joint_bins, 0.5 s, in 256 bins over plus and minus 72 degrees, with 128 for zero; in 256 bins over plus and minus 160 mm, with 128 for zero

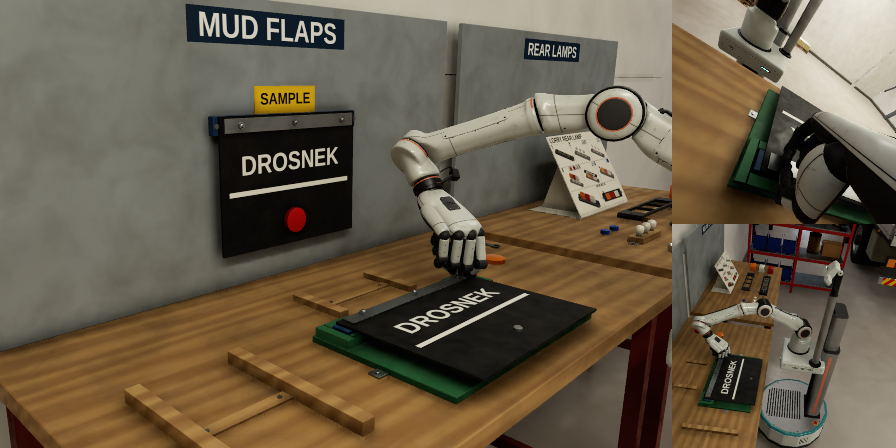R joints -18 52 57 -28 128 164, 597 229 38, 1 0 -100, -98 22 -1, 0, tips 20 53 150, 28 76 151, 9 62 97, -14 58 87, -31 56 79. Torso joints 508. Base. Camera -102 1319 460, 68 -69 -23, -71 -70 1

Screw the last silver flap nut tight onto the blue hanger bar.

128 127 129 130 126 129 21 132 130 129 127 125 128 128 128 133 128 128 131 128 128 130 128 128 128 128
